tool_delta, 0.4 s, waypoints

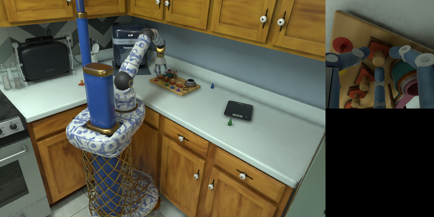R 12 729 1842, 3 100 8, 77 -7 63, 36, tips 0 -26 147, 22 13 147, -22 13 147. Base. Camera 795, 2 50 87, 100 -4 0

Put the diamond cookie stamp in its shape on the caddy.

R513476474500500501498t500500500i500500500m501500500 B500500500
